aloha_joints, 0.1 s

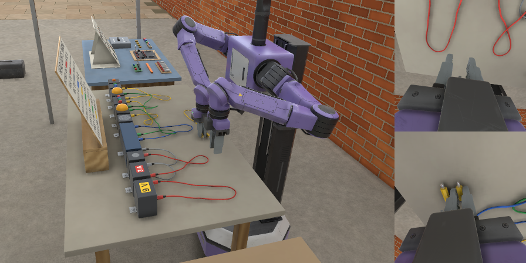R joints 115 -5 58 110 -58 -59 27, 305 72 813, 0 0 -100, 100 3 0, 11. L joints 129 102 61 128 -46 -127 75, 357 410 947, 1 0 -100, 4 -100 0, 30. Torso joints 705. Base. Camera 722 1394 1569, -25 -84 -47, -96 26 5
[2.253, 1.779, 1.061, 2.228, -0.794, -2.218, 1.310, 0.32, 2.005, -0.096, 1.010, 1.925, -1.016, -1.036, 0.474, 0.12, 0.705, 0.000, 0.000, 0.000]

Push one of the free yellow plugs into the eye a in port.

[2.253, 1.779, 1.061, 2.229, -0.795, -2.218, 1.310, 0.32, 2.019, -0.087, 1.023, 1.933, -0.997, -1.048, 0.470, 0.00, 0.705, 0.000, 0.000, 0.000]
